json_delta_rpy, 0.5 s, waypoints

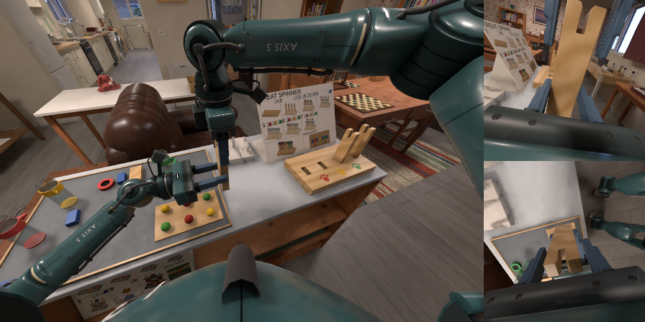R 417 51 1103, 0 1 -100, -95 -32 -1, 61. L 416 56 1031, 32 -95 2, -95 -32 -1, 43. Base. Camera 113 0 1348, 74 0 -67, 0 -100 0

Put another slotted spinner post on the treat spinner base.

{"right": {"position": {"x": 0.3, "y": -0.1, "z": 0.1}, "grip": 0.19}, "left": {"position": {"x": -0.1, "y": -0.1, "z": 0.2}, "rotation": {"roll": -0.1, "pitch": 0.0, "yaw": 0.0}, "grip": 0.30}, "base": {"forward": 0.1, "left": -0.3, "turn_left": 0.0}}
